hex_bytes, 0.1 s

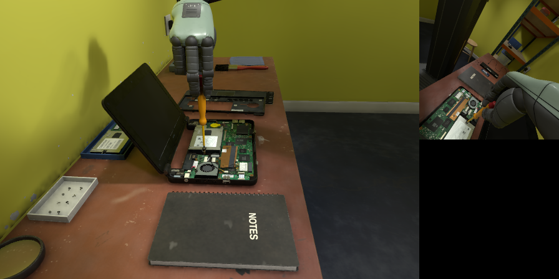R -23 198 572, -2 100 -6, -6 -6 -100, 4, tips 20 45 148, 31 66 150, 7 69 149, -14 52 67. Camera 359, -2 49 87, 100 4 0

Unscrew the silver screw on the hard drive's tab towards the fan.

8008008007F481670BFFF800800800800800800800800800800800800
